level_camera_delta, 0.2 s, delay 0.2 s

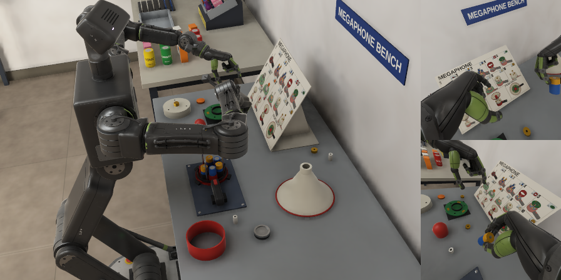R -5 989 1497, -24 94 24, 65 -2 76, 18, tips 16 29 124, 24 62 126, 6 62 125, -10 43 56, -22 42 51. L -5 948 1690, 29 88 -37, -94 33 4, 43, tips 15 -8 125, 15 -89 126, 6 -43 74, -10 -41 66, -21 -39 60. Base. Camera 1163, -5 59 80, 100 8 0

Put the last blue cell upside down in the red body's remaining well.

R520484473521522526486t502518494i498489496m500493497r500500499l501499500 L521490445465513487494t500496500i500507500m500500500r500500499l500500500 B500500500
